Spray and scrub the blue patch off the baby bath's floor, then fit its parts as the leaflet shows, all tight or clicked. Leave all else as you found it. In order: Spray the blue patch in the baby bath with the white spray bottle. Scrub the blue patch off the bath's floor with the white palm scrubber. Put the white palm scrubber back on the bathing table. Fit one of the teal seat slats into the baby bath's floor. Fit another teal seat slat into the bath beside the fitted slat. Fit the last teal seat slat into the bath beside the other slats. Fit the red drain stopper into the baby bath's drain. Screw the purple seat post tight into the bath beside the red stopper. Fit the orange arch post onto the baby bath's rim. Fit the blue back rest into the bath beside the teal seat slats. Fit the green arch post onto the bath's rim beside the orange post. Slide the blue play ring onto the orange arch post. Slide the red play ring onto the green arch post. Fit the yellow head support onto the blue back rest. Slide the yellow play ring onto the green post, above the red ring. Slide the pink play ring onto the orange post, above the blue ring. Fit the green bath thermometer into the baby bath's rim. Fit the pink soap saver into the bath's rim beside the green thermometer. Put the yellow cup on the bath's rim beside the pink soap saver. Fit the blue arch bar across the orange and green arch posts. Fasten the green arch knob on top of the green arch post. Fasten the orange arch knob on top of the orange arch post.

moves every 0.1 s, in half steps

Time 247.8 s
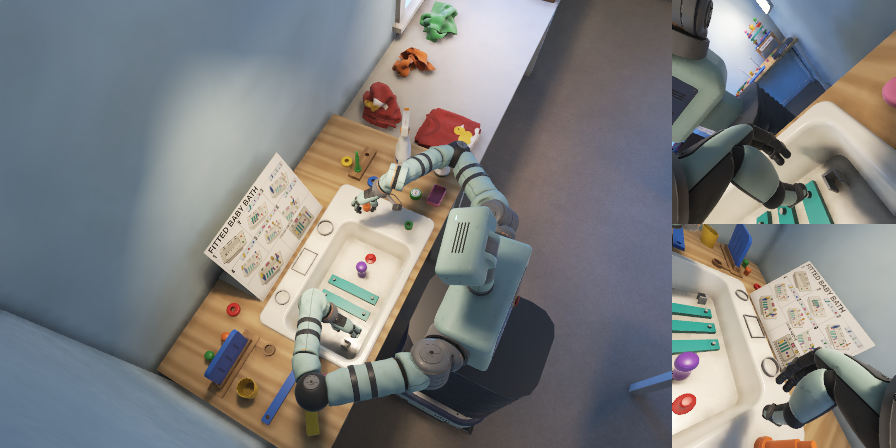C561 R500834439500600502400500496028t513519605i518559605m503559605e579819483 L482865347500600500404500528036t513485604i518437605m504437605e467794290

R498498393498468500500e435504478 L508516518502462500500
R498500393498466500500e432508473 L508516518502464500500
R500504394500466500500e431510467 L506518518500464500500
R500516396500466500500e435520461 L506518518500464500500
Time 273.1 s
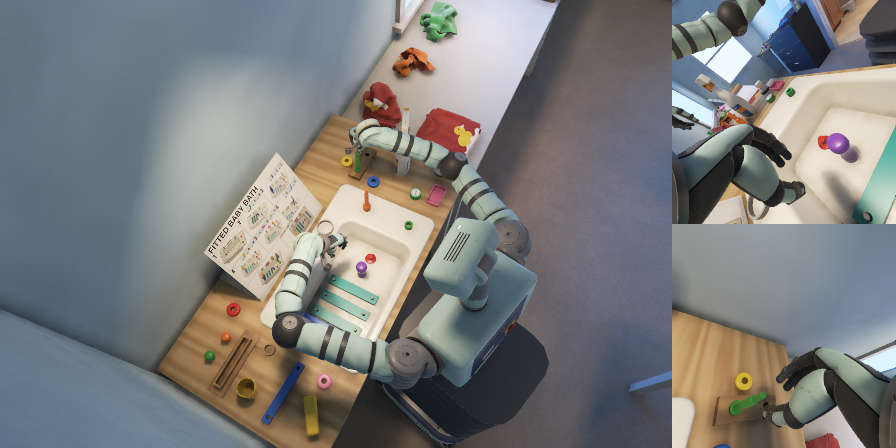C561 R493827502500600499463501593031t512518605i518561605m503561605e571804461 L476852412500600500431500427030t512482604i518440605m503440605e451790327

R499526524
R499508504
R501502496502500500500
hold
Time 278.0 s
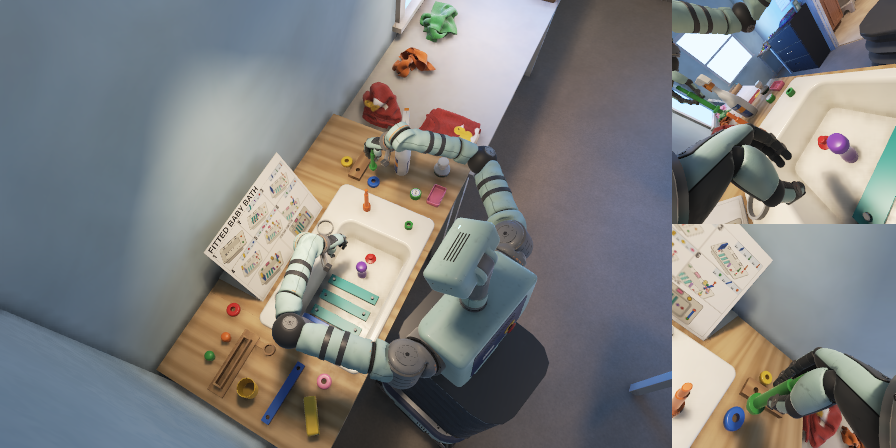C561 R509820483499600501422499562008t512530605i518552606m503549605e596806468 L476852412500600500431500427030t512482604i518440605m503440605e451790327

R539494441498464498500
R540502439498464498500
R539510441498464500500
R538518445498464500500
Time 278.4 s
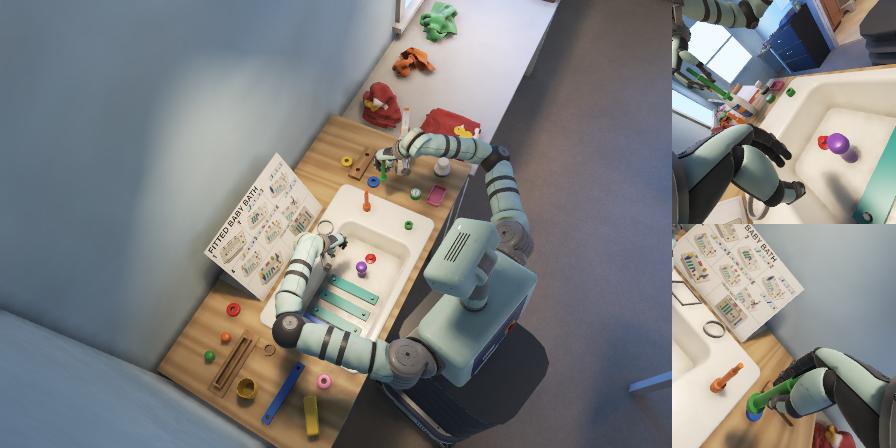C561 R517819471500600501408499539008t512530605i518552606m503549605e606807468 L476852412500600500431500427030t512482604i518440605m503440605e451790327

R536526448498466500500
R533532450498466500500
R530540453498466500500
R528548455498464500500e522542491
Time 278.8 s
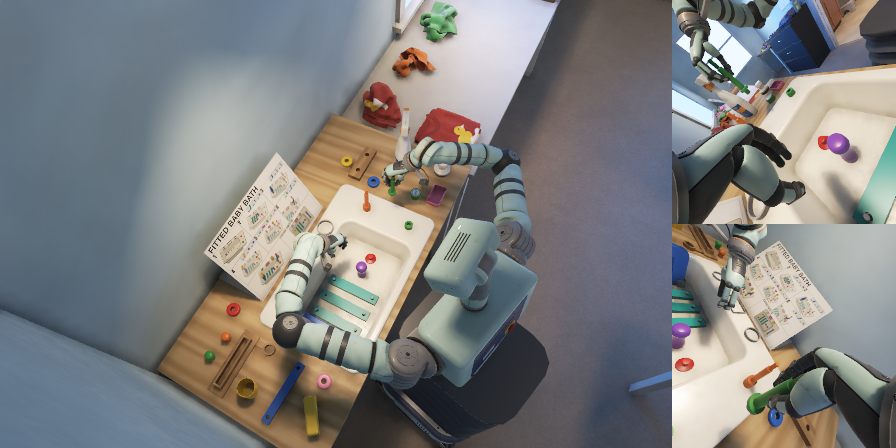C561 R524825461500600501401499517008t512530605i518552606m503549605e615812467 L476852412500600500431500427030t512482604i518440605m503440605e451790327

R528554457500464500500e521548488
R527558459500466500500
R527558461498466498500
R524554462498468498500
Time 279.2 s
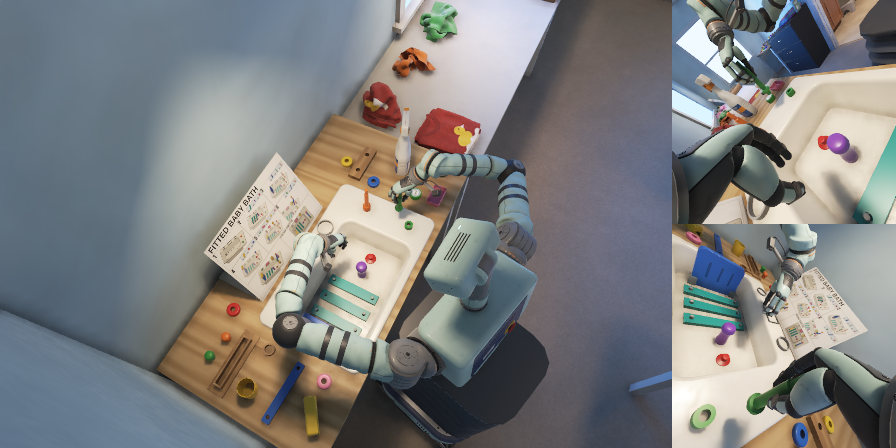C561 R531838451500600500401500486008t512530605i518552606m503549605e621822464 L476852412500600500431500427030t512482604i518440605m503440605e451790327

R519546467500474500500
R515534477500480500500
R509518488500488500500
hold
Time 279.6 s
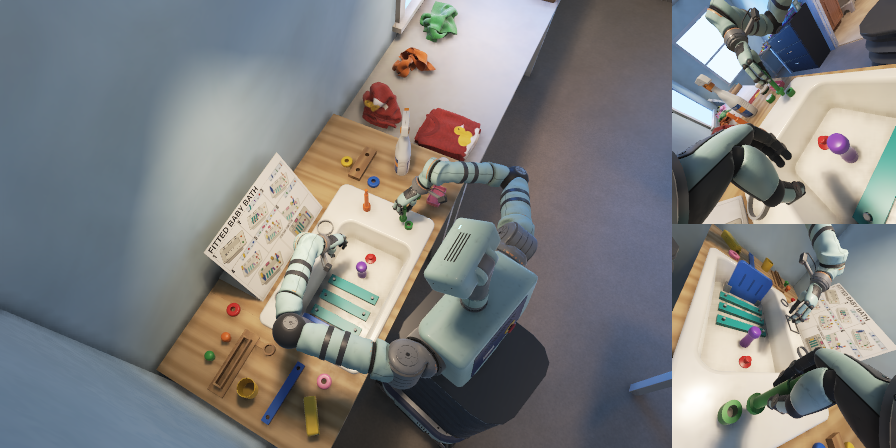C561 R534846446499600500404500471008t512530605i518552606m503549605e624827462 L476852412500600500431500427030t512482604i518440605m503440605e451790327

hold
hold
R501500496
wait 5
R503502497
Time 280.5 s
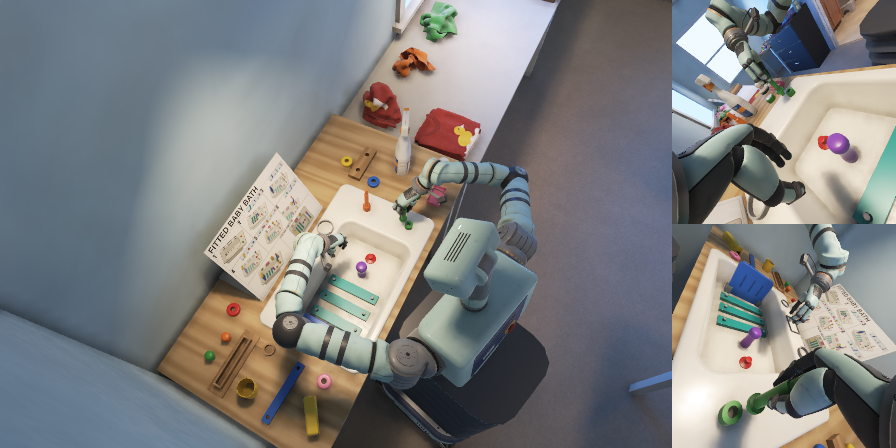C561 R534846446500600500404500471008t512530605i518552606m503549605e624827462 L476852412500600499431500427030t512482604i518440605m503440605e451790327

R507502495498500498500
R509502494
R511502494500500498500
R511502494500500498500
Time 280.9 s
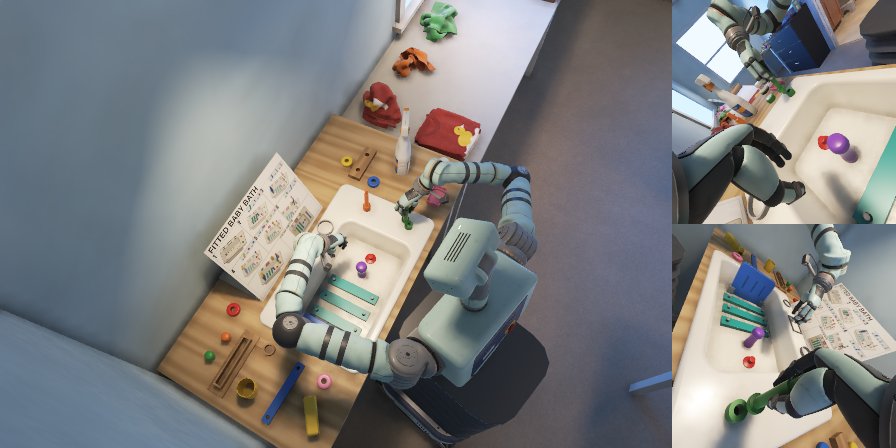C561 R536846445501600500404501471008t512530605i518552606m503549605e625827461 L476852412500600499431500427030t512482604i518440605m503440605e451790327

R511502494498500498500
R509502494498500498500e500502498
R509502494498500498500
R509502494
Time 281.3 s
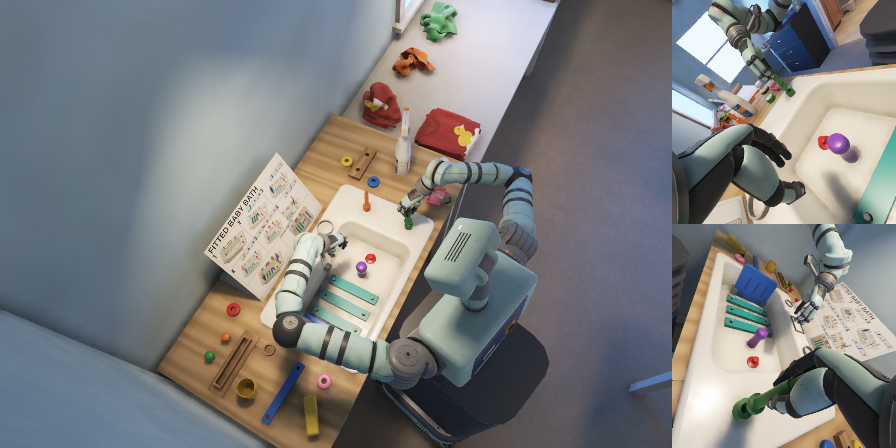C561 R538846444503600498404502471008t512530605i518552606m503549605e627826461 L476852412500600500431500427030t512482604i518440605m503440605e451790327

R507504495500500498500
R503506497
R500506498
R500506498m500498500
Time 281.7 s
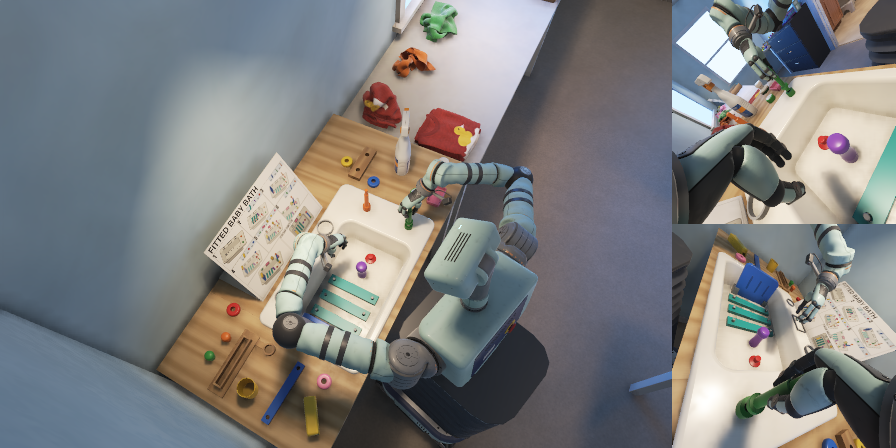C561 R538847444504600499404503471008t512530605i518552606m503549605e627826461 L476852412500600499431500427030t512482604i518440605m503440605e451790327

R503506497
R503506497
R500506498
R500508498
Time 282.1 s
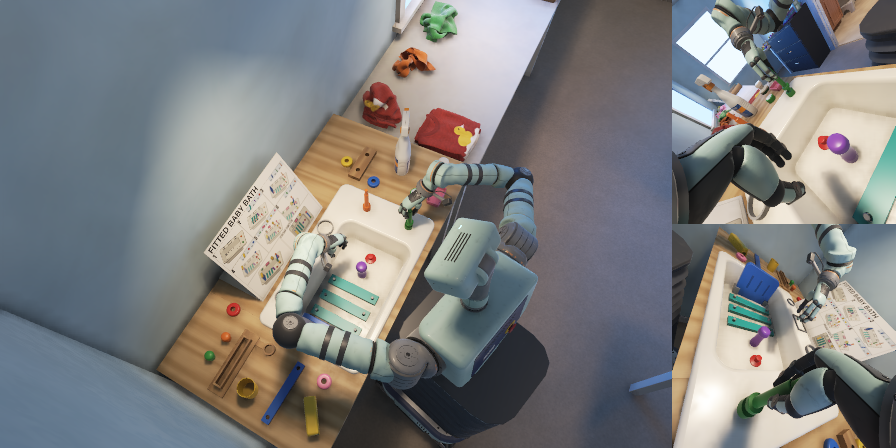C561 R539848444503600499404503471008t512530605i518552606m503550605e627827460 L476852412500600500431500427030t512482604i518440605m503440605e451790327

R500510498
R500512498
R500500498
hold
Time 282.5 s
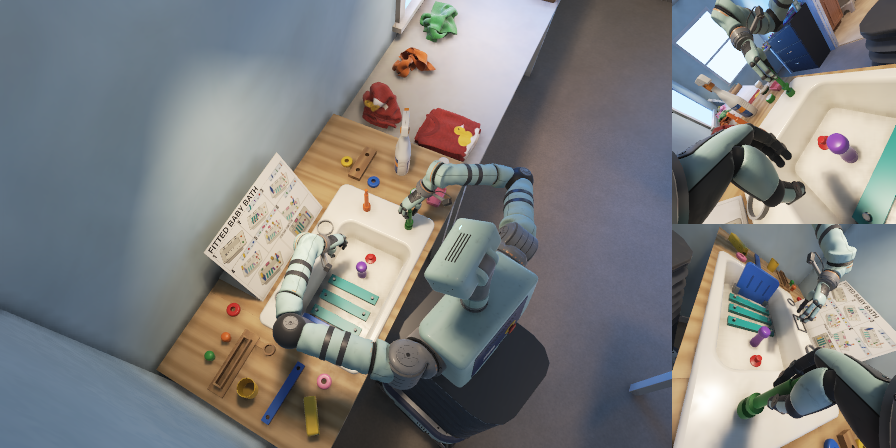C561 R538848444504600499404503471008t512530605i518552605m503549606e627827460 L476852412500600499431500427030t512482604i518440605m503440605e451790327

hold
hold
hold
hold
R500492500
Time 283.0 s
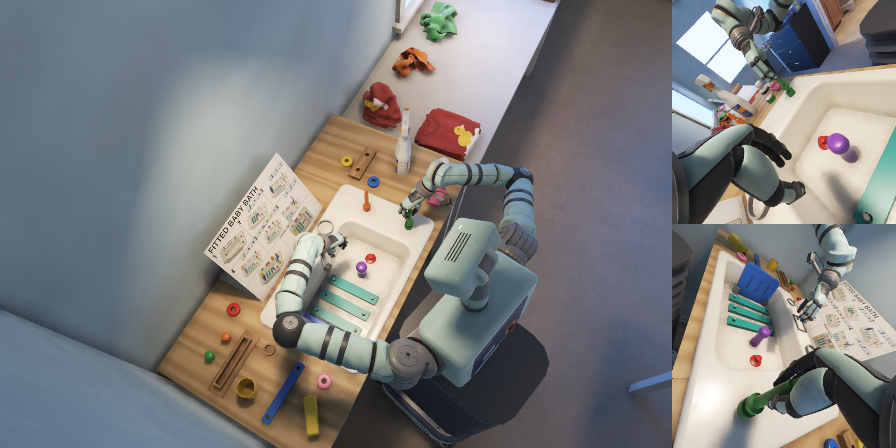C561 R539848444504600498404503471008t512530605i518552605m503550606e627827460 L476852412500600500431500427030t512482604i518440605m503440605e451790327

R496484501
R489488502
R483496503
R479498504
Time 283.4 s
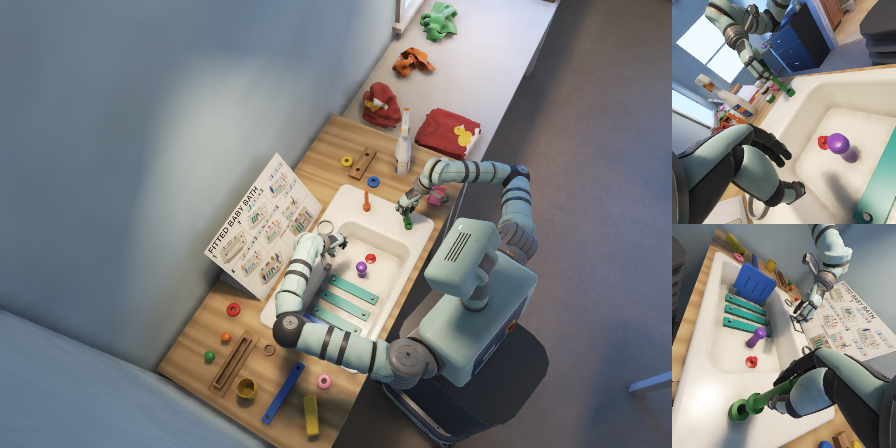C561 R535845445504600498404503471008t512530605i518552605m503550606e625825462 L476852412500600499431500427030t512482604i518440605m503440605e451790327

R481500504
R489500502
R498500498
hold
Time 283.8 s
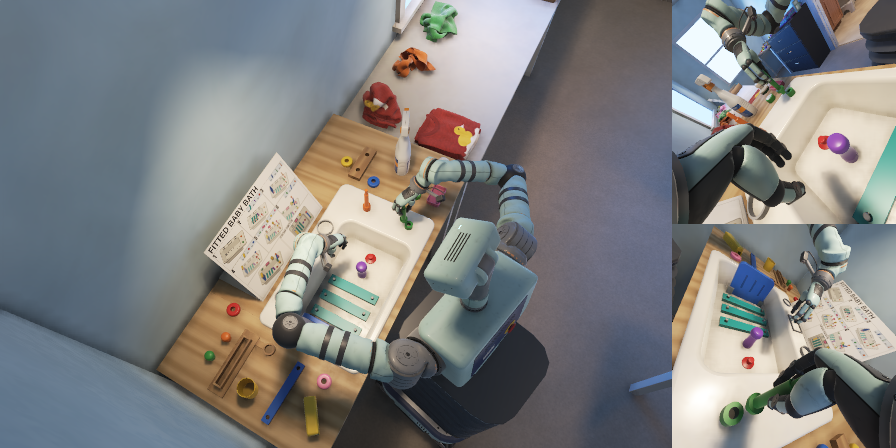C561 R533845446504600499404503471008t512530605i518552605m503550606e622826462 L476852412500600499431500427030t512482604i518440605m503440605e451790327

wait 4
R500502498
hold
hold
hold
R505502497502500502500
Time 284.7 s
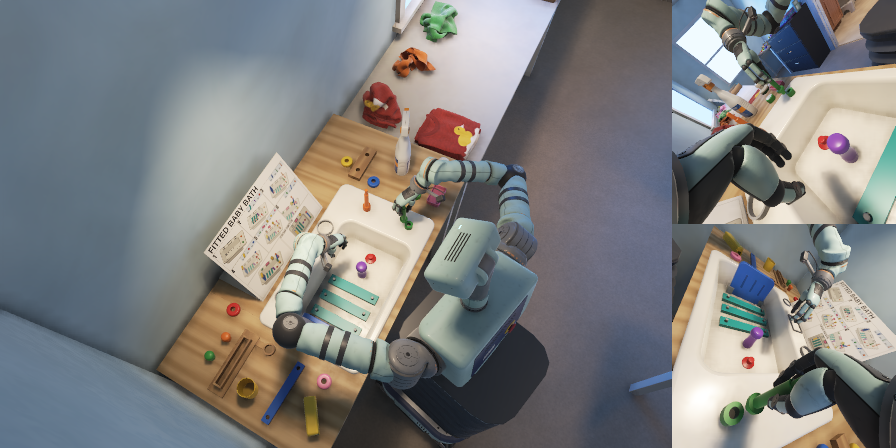C561 R533845446504600499404503471008t512530605i518552605m503550606e622826462 L476852412500600500431500427030t512482604i518440605m503440605e451790327

R509502496
R511502494
R513502495500500502500
R513502497
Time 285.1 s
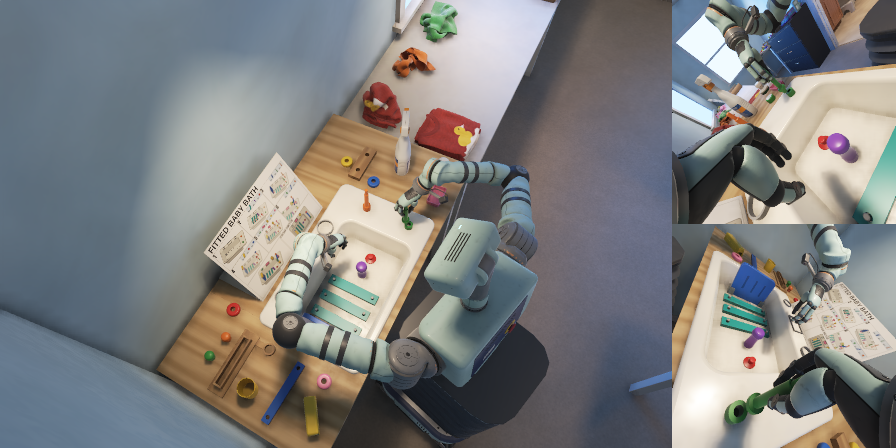C561 R535846445502600499404502471008t512530605i518552605m503550606e625826462 L476852412500600500431500427030t512482604i518440605m503440605e451790327

R511502494502500502500
R511502494
R511502494500500502500
R511504494500500502500
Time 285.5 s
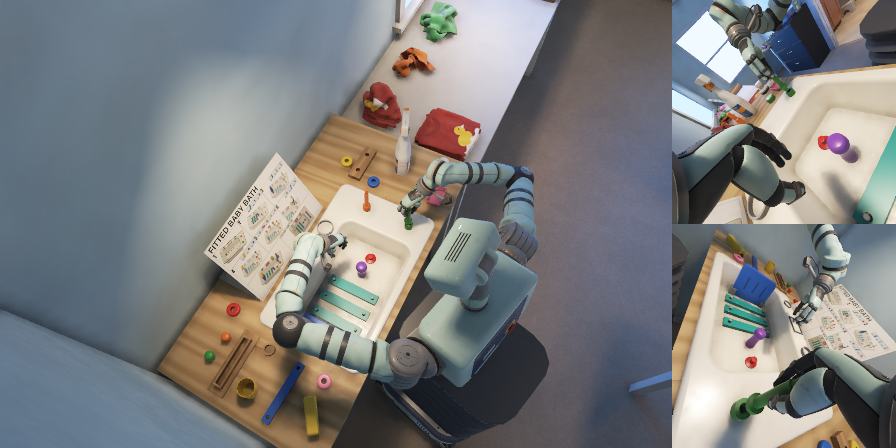C561 R538846444500600499404500471008t512530605i518552605m503550606e628826461 L476852412500600500431500427030t512482604i518440605m503440605e451790327

R507504495
R502506498
R500506498
R500506498
